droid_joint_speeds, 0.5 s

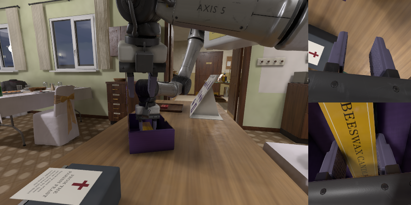R joints 16 1 -36 84 11 -96 -44, 437 -34 38, 0 0 -100, 99 -17 0, 44. L joints 41 35 -43 95 69 -94 -58, 522 190 229, -6 -34 -94, -99 17 0, 35. Torso joints 459. Base. Camera 614 524 262, -34 -92 -18, -94 35 0

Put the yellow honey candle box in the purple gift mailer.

[0.00, 0.00, 0.00, -0.01, 0.00, 0.01, 0.00, 0.63, 0.00, 0.00, 0.00, 0.00, 0.00, 0.00, 0.00, 0.62, 0.000, 0.000, 0.000, 0.000]
